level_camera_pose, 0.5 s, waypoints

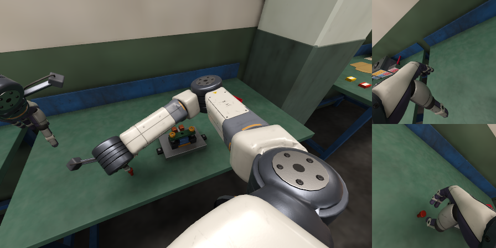R -217 496 320, -1 100 3, -27 -3 96, 33, tips 15 23 124, 24 71 125, 6 71 125, -10 40 66, -22 39 60. L -412 332 318, 0 100 0, 72 0 -69, 96, tips 15 12 123, 21 -106 124, 4 -106 125, -13 -107 122, -28 -104 102. Base. Head -46 43. Camera 585, 0 68 73, 100 0 0
R446624330499600503473497596033t500500500i500500500m500500500r500500500l500500500 L397583329500600500572500431096t500500500i500500500m500500500r500500500l500500500 B500500500 E500500

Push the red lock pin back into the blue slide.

R445630329499600503472497596033 L397583330
